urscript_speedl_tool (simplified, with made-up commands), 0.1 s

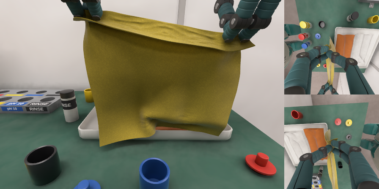R 127 -19 205, 0 100 0, -1 0 -100, 0, tips 0 -7 142, 12 6 145, -12 8 145. L -68 -45 209, -1 100 1, 2 -1 100, 0, tips 0 -5 141, 12 -15 144, -12 -15 145. Base. Head 0 20. Camera 1006, 0 34 94, 100 0 0

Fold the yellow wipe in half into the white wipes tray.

right: speedl(in_tool([0.000, 0.000, 0.000, 0.00, 0.00, 0.00]), a=5)
right: rq_move(255)
right: set_thumb([0.000, 0.000, 0.000])
right: set_index([0.000, 0.000, 0.000])
right: set_middle([0.000, 0.000, 0.000])
left: speedl(in_tool([0.000, 0.000, 0.000, 0.00, 0.00, 0.00]), a=5)
left: rq_move(255)
left: set_thumb([0.000, 0.000, 0.000])
left: set_index([0.000, 0.000, 0.000])
left: set_middle([0.000, 0.000, 0.000])
set_base([0.000, 0.000, 0.00])
set_head([0.00, 0.00])
